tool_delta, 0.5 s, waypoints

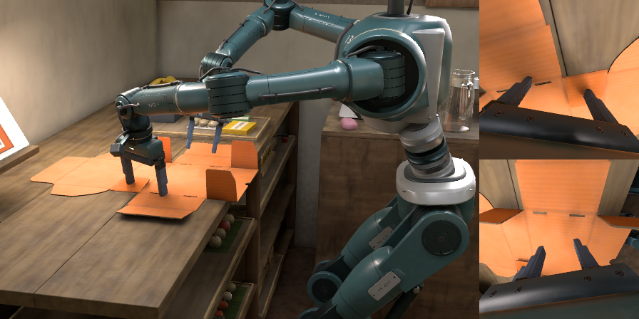R -94 481 1672, -19 98 -10, 98 19 3, 56. L -218 533 1518, 9 98 17, -78 -4 63, 102. Base. Camera 552, 0 30 96, 100 -1 0

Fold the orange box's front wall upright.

R435592504522515522500 L503498515502500500501 B500500500
